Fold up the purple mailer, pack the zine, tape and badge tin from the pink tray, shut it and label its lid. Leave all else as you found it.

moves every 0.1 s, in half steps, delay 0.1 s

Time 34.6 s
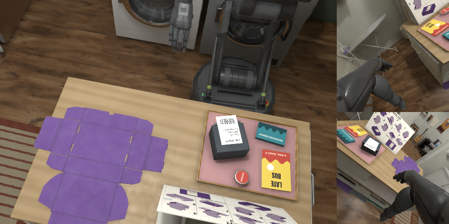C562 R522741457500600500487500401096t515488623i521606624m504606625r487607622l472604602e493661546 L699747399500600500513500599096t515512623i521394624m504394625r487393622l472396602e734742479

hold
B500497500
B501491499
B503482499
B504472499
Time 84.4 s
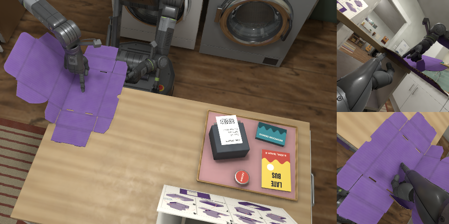C562 R425782452511580558488559420000t531583588i528650588m506541564r491538558l479537554e368723500 L453809464400500493494536593000t531417587i527356597m505460564r490462558l478463555e514768541

Ri501495507
R497522505
Ri500498503
Ri500499501
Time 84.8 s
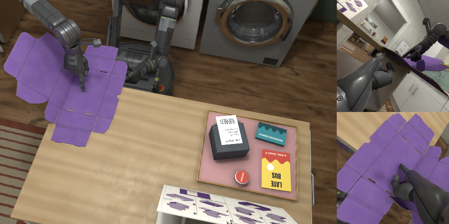C562 R425783451511582556487557419000t531583588i528648592m506541564r491538558l479537554e367723500 L453809464400500493494536593000t531417587i527356597m505460564r490462558l478463555e514768540

Ri499500499
Ri499501499 L506494495501500498500
Ri500503496 L514482490502502494500
Ri500503495 L524472490503504488500
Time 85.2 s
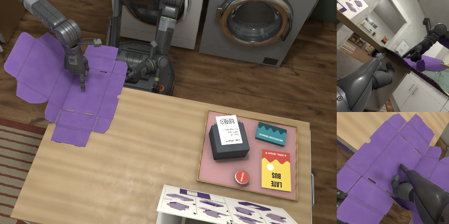C562 R425783451511582556487557419000t531583588i527648591m506541564r491538558l479537554e367723500 L454809463400500493494536593000t531417587i527356597m505460564r490462558l478463555e515768541

Ri501501497 L524466493504508476500
Ri501500500 L522468496503512468500i500500499
Ri502499502 L518466491502516465500i502497495
Ri502497505 L513466485499516466500i506497495
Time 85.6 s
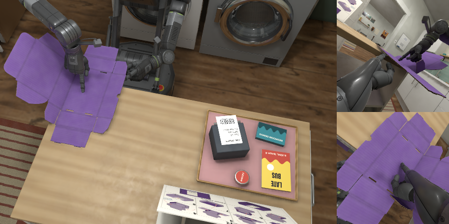C562 R425783452511582556487557419000t531583588i527651587m506541564r491538558l479537554e367723500 L459803463401516499504533594000t531417587i524357597m505460564r490462558l478463555e526767547

Ri501493510 L509466480497518466500i511497495
Ri501491513 L506466480494518467500i511498497e589474447
L503468478494520467500i511500501
L501470477492520466500i510505506
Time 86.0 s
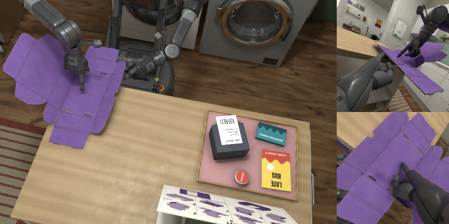C562 R425783451511582556487557419000t531583588i528652585m506541564r491538558l479537554e368723500 L462798460408538510522530593000t531417587i524355594m505460564r490462558l478463555e544763542

Ri500491513 L499472473491522467500i510505505
L497474476491524467500i509506505
L496478478491524467500i505502502
L495482479489524466500i501499499
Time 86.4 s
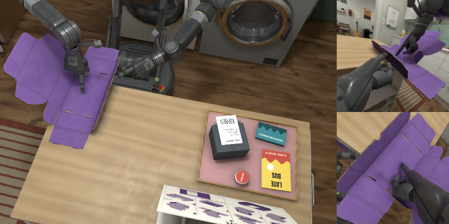C562 R425783451511582556486557419000t531583588i528651587m506541564r491538558l479537554e368723500 L463794456421558520541526587000t531417587i531360600m505460564r490462558l478463555e558755525

Ri500491512 L493484478488524468500i495495495
Ri500491512 L492484480490526469500i492492490
L492484480491524467500i491491489
L493484478492524466500i497493490
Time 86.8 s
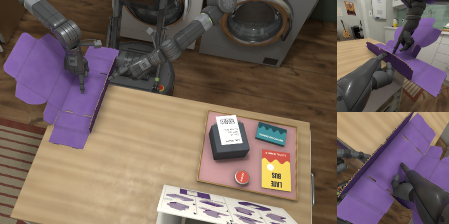C562 R425783450511582556487557419000t531583588i528650587m506541564r491538558l479537554e368723500 L463791453439575526559521578000t531417587i524357597m505460564r490462558l478463555e563747511

L491484477492522466500i506496495
L489486478494524467500i511502503
L486486478494526467500i510507510
L486486478491526467500i510508510
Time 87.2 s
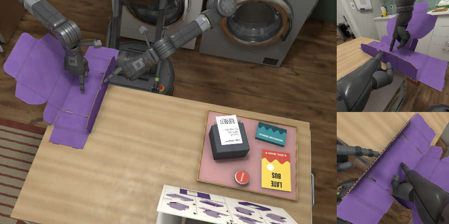C562 R425783450511582556487557419000t531583588i527650587m506541564r491538558l479537554e368723500 L463789449461588529573510568000t531417587i521352590m505460564r490462558l478463555e560742499

Ri501491512 L486488478490526469500i510509510
L486492481491528470500i509511510
L485494483493528468500i508509508
L487496484491528467500i503504504
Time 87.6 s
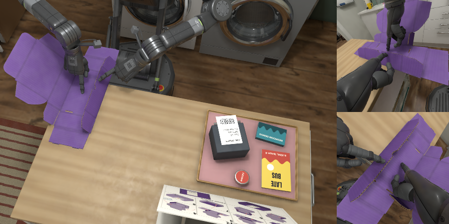C562 R425783450511582556487557419000t531583588i528650588m506541564r491538558l479537554e367723500 L462786444484595527584498555000t531417587i530360600m505460564r490462558l478463555e553738489

L487498484491528470500i498497497
Ri500491512 L486500485491530470500i492491491
L484506484493530468500i491489488
L481508482493530468500i490490487
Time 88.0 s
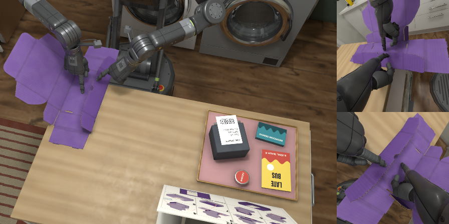C562 R425783450511582556486557419000t531583588i527651587m506541564r491538558l479537554e368723500 L462784441506598521591485540000t531417587i531362602m505460564r490462558l478463555e545734481

Ri503491513 L479510481493530468500i490495492
Ri508491513 L481510482493524471500i491496494
Ri510490513 L486510488497512479500i494496494
Ri510491513 Li500496494
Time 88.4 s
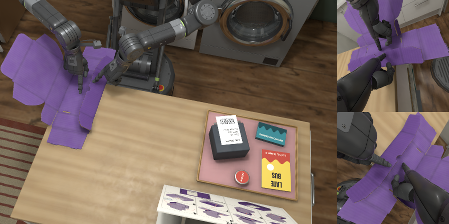C562 R425783451511582556485557420000t531583588i523652584m506541564r491538558l479537554e368723500 L460784437524597510594474523000t531417587i523354594m505460564r490462558l478463555e538730475

L491516499505500486500i505496494
Ri510491513 Li510497495
L487514501505498489500i511497495
L483514503509490497500i511497494
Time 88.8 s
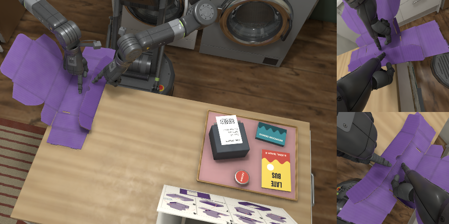C562 R425783450511582556484557420000t531583588i524652585m506541564r491538558l479537554e367723500 L461784436525596509594473522000t531417587i525353592m505460564r490462558l478463555e537730474

L479514505513482506500i511498494
L480512508514478512500i507497494
L484508513513476516500i500496494
L490506515512476518500i492495494
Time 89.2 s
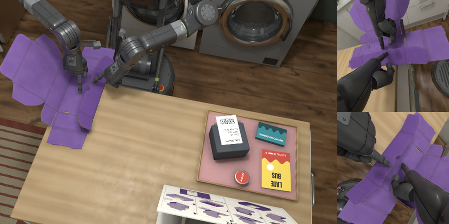C562 R424783450511582556484557420000t531583588i524651586m506541564r491538558l479537554e367723500 L460785436516597517593480532000t531417587i534357597m505460564r490462558l478463555e539732476

L496504517513474521500i490495494e529516525
Ri510490513 L505508518513474521500i490496494
L510508517512476525500i490497493
Ri510490513 L512510518511476527500i494497495
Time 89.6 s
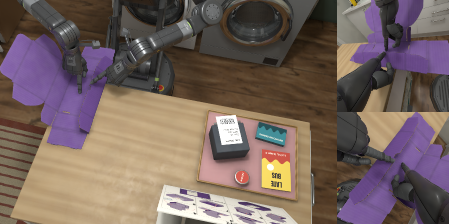C562 R424783450511582556484557419000t531583588i526651586m506541564r491538558l479537554e367723500 L458786440497597525588491546000t531417587i525351590m505460564r490462558l478463555e545736482

L512512518511476527500i502498497
L510512521511478527500i511499499
L508514520510478528500i511502504
L508514520509478530500i510506508
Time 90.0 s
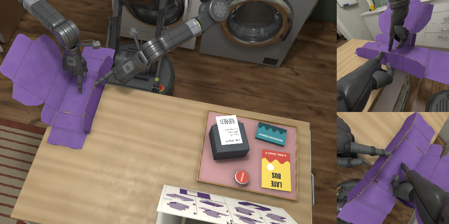C562 R424783450511582556484557419000t531583588i526651586m506541564r491538558l479537554e367723500 L460787444474592529580504560000t531417587i523349586m505460564r490462558l478463555e553741491

L506514519509478530500i509509512
L506514519509480530500i506510512
L506514519509480530500i499510511
L509516516509480530500i492501502
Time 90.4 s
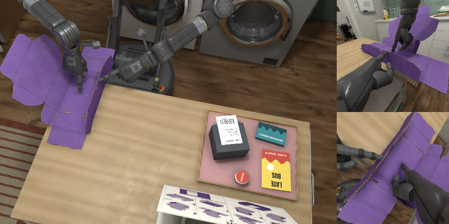C562 R424783450512582556484557419000t531583588i526651586m506541564r491538558l479537554e367723500 L460790448450582528567516572000t531417587i534357597m505460564r490462558l478463555e558745502

L508514513508482527500i490495494
L512500496500496510500i490495494
L517482475493512488500i497496494
L522470461488522475500i502496495
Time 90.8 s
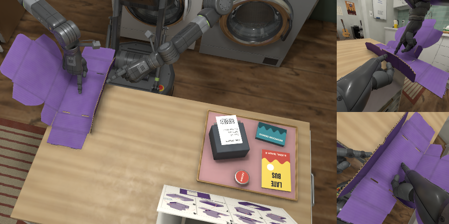C562 R424783450512582556484557419000t531583588i527651586m506541564r491538558l479537554e367723500 L461791450435572526556523579000t531417587i524359601m505460564r490462558l478463555e560749511

L523470460489524470500i505496495
L523468460489524470500i507496495
R505518513 L522468461489524473500i505496495
R505524513510494500500 L522470461489524473500i502496495
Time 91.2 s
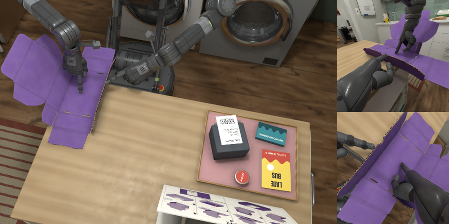C562 R424783450511582556484557419000t531583588i528651587m506541564r491538558l479537554e367723500 L466786443454584528572517568000t531417587i527358599m505460564r490462558l478463555e560742500

R506530516502494501500 L520470463488524472500i499497495
R506534516499494502500i509490513e498508506 L520468463488524472500i498499499
R506534516499494502500 L520470463488524472500
R504536515498494503500 L522470461488524472500
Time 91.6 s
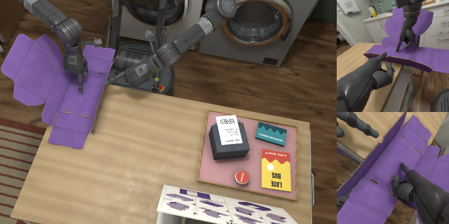C562 R424785451510587549483550415000t531583588i528650588m506541564r491538558l479537554e365724502 L472780435475593527584507554000t531417587i528355595m505460564r490462558l478463555e558735490

R506538516496494502500i508490512 L520470463489524473500
R506538516497494501500 L520472463489524473500
R506536516499494502500i508491511 L519474465489524473500
Ri508492509 L514482476494516481500
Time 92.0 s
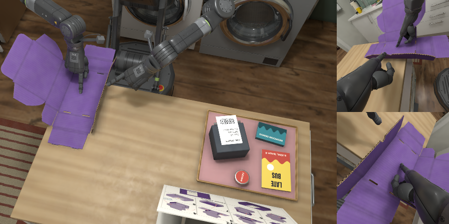C562 R424789451508593536482537409000t531583588i528648590m506541564r491538558l479537554e363726505 L477775428498598521592494538000t531417587i527354594m505460564r490462558l478463555e554728481

R505526513i508494508 L505490489
Ri508494507
Ri508495507
R505520511
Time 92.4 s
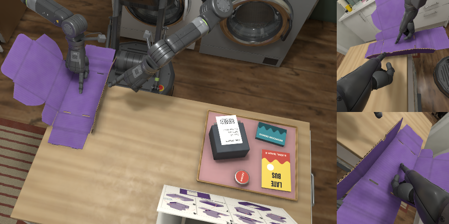C562 R424790451507595531482532407000t531583588i528649589m506541564r491538558l479537554e362727506 L479772425508598518594487532000t531417587i527354594m505460564r490462558l478463555e551725477

Ri507494508
Ri506490513
Ri506490513 L498500499498502499500t499512514i498509510m500502512r500503512l502503509
Ri506491513 L485498494497506498500t488554536i494547531m500485549r499489548l500495537
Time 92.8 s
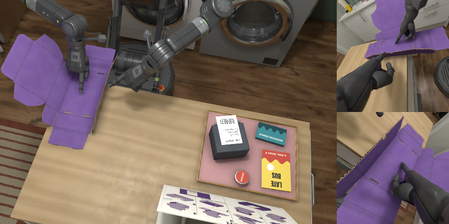C562 R424791451507595532482533407000t531583588i528651586m506541564r491538558l479537554e362727506 L479772425507598518594487532000t531417587i527354594m505460564r490462558l478463555e551725477

L466494489497512498500t484563534i494551529m499463558r498461561l495462552
R504518508516496499500 L454492486496516495500i496544516m499462542l496455540
Ri506491513 L452490484496518495500i499522503
R503518509i506490512 L452490484495518494500t498510500i500513500
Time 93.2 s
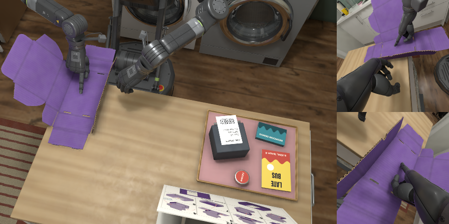C562 R424790451507595532482532407000t531583588i527650588m506541564r491538558l479537554e362727506 L474771423511598515596486526041t517475624i521405625m505431623r488433620l476434608e546725474

Ri506490512 L454490486496518495500t499503500i500512500
L454490486496518495500t500507500i500502500
Ri506490512 L455492484496518495500t501492499i500507500m500503499
Ri507490512 L454492486495518494500t500498500i500504500m500499500
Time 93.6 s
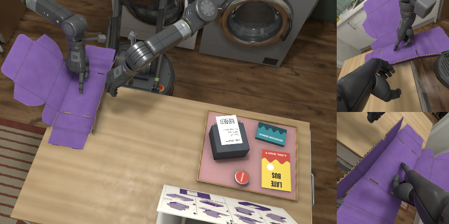C562 R424791451507595532482532407000t531583588i527651587m506541564r491538558l479537554e362727506 L464769420516598511598482513046t515484624i521420625m504425625r488425622l472423609e535722469

L456490487495518494500t500491499m500501500e448478481
L456490487493516495500t499502500m500498500e449476482
L457490485495516497500
L454490486496518495500m500499500
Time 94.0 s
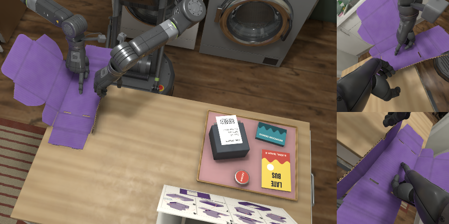C562 R424791451507595532482532407000t531583588i528651587m506541564r491538558l479537554e362727506 L455768417521598505598479502039t515478624i521424625m504426625r488425622l472423609e524718465

Ri506490512 L456490487496518495500
Ri505490512 L471494492
L491498496498504499500
Ri505491512
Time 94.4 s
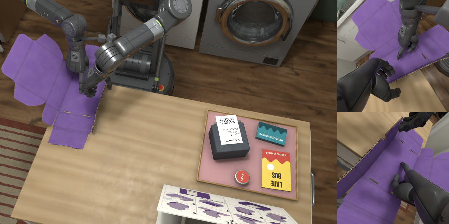C562 R424791451507595532482532407000t531583588i528650587m506541564r491538558l479537554e362727506 L447766414525597500597476492042t515482624i521424625m504424625r488425622l472423609e512714463

Ri504492511
Ri504492510
Ri504491512
Ri505490512 L503502499
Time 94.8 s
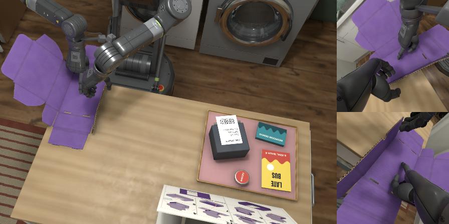C562 R424791451507595532482533407000t531583588i527651586m506541564r491538558l479537554e362727506 L447766414525597500597475492042t515482624i521424625m504424625r488425622l472423609e512714463

Ri505491512 L503520499
L502540501
Ri506492511 L502552501500498500500
L502554501
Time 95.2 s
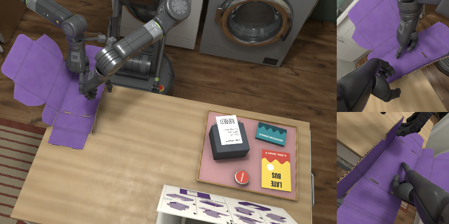C562 R424791451507594532483533407000t531583588i527651586m506541564r491538558l479537554e362727506 L447771414525597500597475492042t515482624i521424625m504424625r488425622l472423609e511716464

L502554501
Ri506490512 L499552502
Ri507490512 L489540502
L473526504
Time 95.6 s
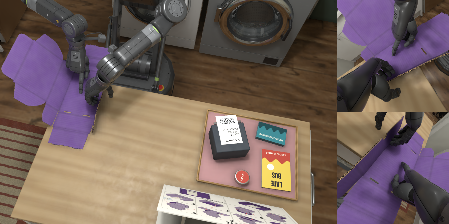C562 R424791451507595532483533407000t531583588i528651586m506541564r491538558l479537554e362727506 L447782414525597500597475493042t515482624i521424625m504424625r488425622l472423609e509720466

Ri507492511 L461516507
Ri507493509 L461512507
Ri507494508 L475514505
L489516502
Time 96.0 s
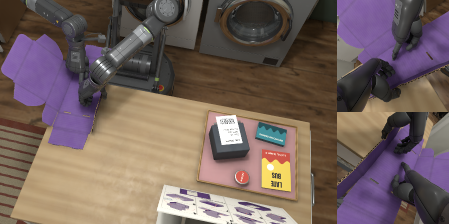C562 R424791451507594532482533407000t531583588i528651585m506541564r491538558l479537554e362727506 L439786416525597500597475493043t515483624i521424625m504424625r488425622l472423609e501720467

Ri506495508 L498518499
R506510509i505495508 L500516500t501499500
R507478515i504493510 L504516501
R509440523i504491513 Lt501498501i500497501
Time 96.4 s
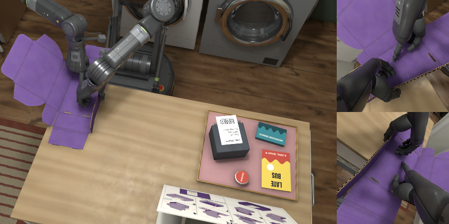C562 R424791452507594533482534408000t531583588i529653583m506541564r491538558l479537554e362727506 L438787416524597500597476493041t515483624i521428625m504426625r488425622l472423609e498720468

R516414533509498501500i500491512 Li500495501m500497501
R526406540502502501500i495493508e490468486
R544422552494506501500i495498502e504480483 Li499493501m500496501
R559440560489508502500i496501499 Lt500499500
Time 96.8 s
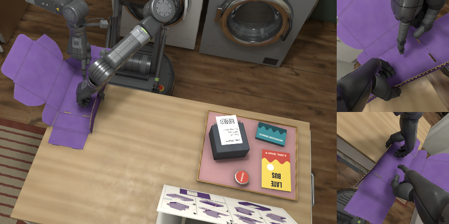C562 R428774459507593535482536408000t531583588i529641600m506541564r491538558l479537554e360722504 L438788416523597500597477492039t515482625i521428625m504427624r488425622l472423609e498721468

R573460567485510504500i499503497 Li499492502m499496502
R580472564485512504500 L507514500m499495502
R588492555485510504500 Li499491502
R593508544485508504500e589516462 Lt499500499
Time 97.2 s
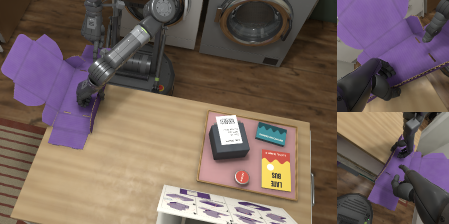C562 R443767472507597524474525407000t531583588i527643597m506541564r491538558l479537554e367724500 L438787416523597500597477492039t515481625i521428625m504426625r488425622l472423609e498721468

R596524534485508504500e596506459 Li499490501
R591532523485506504500e596508469 Li499489501m500495501
R560524515491504503500
R524510507 Li499489501m500495502
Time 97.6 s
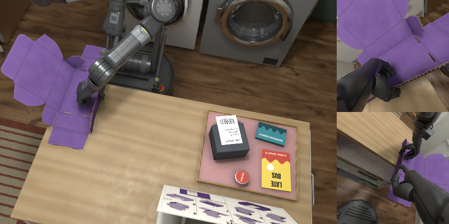C562 R461772478505599514469514406000t531583588i527643597m506541564r491538558l479537554e386727493 L438787416523597500597477492040t515482624i521427625m504425625r488425622l472423609e498721468

R502502501500500500500 Li499489501
R497500498
Li499488500m500495501
R498510496
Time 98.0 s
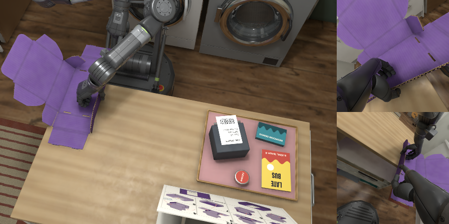C562 R463773479504599513469514406000t531583588i527643597m506541564r491538558l479537554e390728493 L438787416523597500597477492041t515482624i521426625m504425625r488425622l472423609e498720468

R498536496 Lt501500500i499488500
R498560496 Li499488501
R495568497
R488556504501498498500 Lm500495502
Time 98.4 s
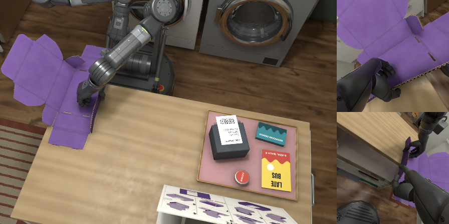C562 R463781478504599513469514406000t531583588i527643597m506541564r491538558l479537554e389730495 L438787416523597500597477492042t515482624i521425625m504424625r488425622l472423609e498721468

R472528517501494498500e468502512 Li499488501
R456506526501490498500 Lt500499501
R445498523501486498500 Li499488501m500496502
R441502515503484499500
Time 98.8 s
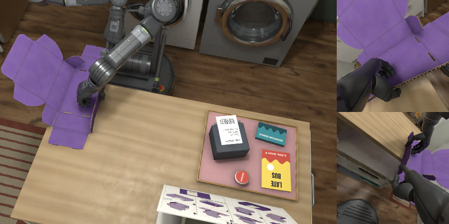C562 R456786481504599514474515405000t531583588i527643597m506541564r491538558l479537554e383732498 L438787416523597500597477492042t515482625i521425625m504424625r488425622l472423609e498720468

R440502503503484499500i499500500
R440502493503486499500i498500500 Li500487501
R442502482503486499500i496500501e437466518 Lt500500499m499496502
R443504473503486499500i494500501e444464515
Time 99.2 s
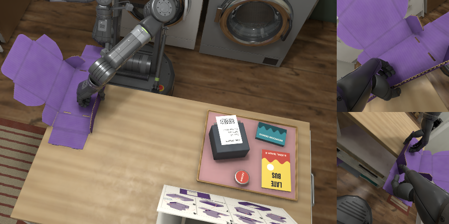C562 R445787482503599516485516402000t531583588i528643597m506541564r491538558l479537554e370728502 L438787416523597500597477492041t515481625i521425625m504424625r488425622l472423609e498720468

R449504461503486499500i494500500e450464512
R458504455503486499500i495501498e463468508
R471498446503486499500i500504495
R482496442503486499500i504504495
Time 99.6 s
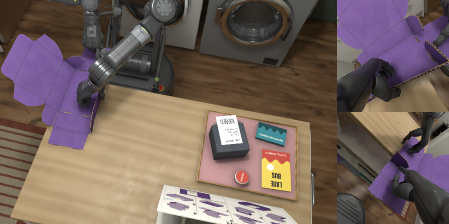C562 R435788474501598518496518402000t531583588i522641600m506541564r491538558l479537554e360721504 L438787416523597500597477492041t515481624i521425625m504425625r488425622l472423609e498721468

R496496439503484499500i509504495
R511496442503482499500i511503495 Li500486501
R528496449503482499500i510503495 Lt499500500
R523482467i505503494
